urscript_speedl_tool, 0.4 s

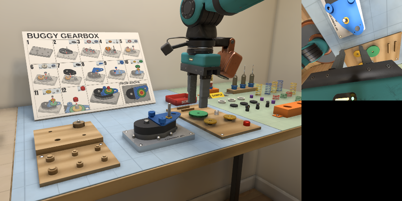R 121 158 589, 0 100 -1, -36 1 93, 44. Camera 1044, 0 26 97, 100 0 0

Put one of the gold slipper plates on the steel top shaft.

speedl(in_tool([-0.083, 0.016, 0.072, 0.01, 0.00, -0.20]), a=5)
rq_move(154)
